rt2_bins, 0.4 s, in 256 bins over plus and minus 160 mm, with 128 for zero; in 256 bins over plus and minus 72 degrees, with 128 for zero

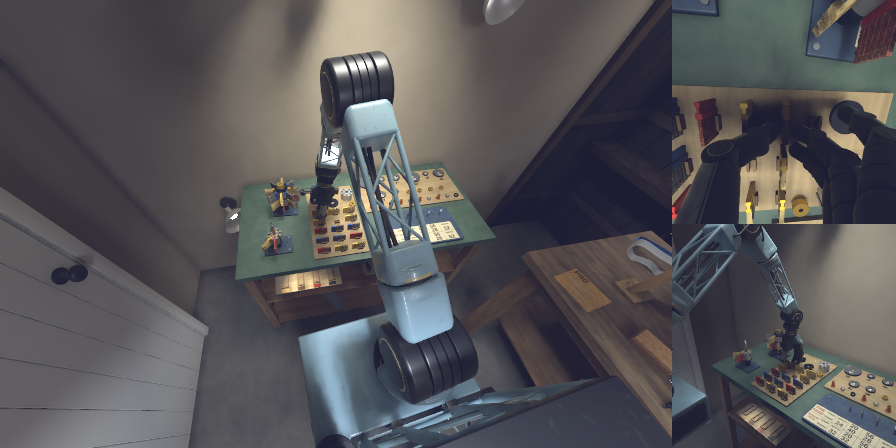R 755 57 52, 10 12 -99, 99 -11 9, 17, tips 0 -19 176, 30 79 178, 0 21 178, -30 19 178. Camera 13 183 904, 60 -16 -79, -26 -96 0

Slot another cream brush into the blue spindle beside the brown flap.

0 128 128 128 128 128 128 255 128 133 128 128 128 128 128 120 127 128 128 128
